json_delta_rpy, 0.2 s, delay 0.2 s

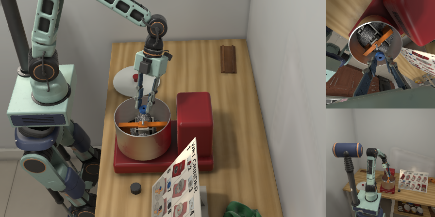R 389 -158 254, -20 -36 -91, 87 -49 0, 29. Base. Camera 476 -1382 1453, -1 71 -71, 100 -1 -3

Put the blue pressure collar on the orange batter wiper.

{"arm": {"position": {"x": 0.3, "y": 0.2, "z": -4.7}, "grip": 0.00}}
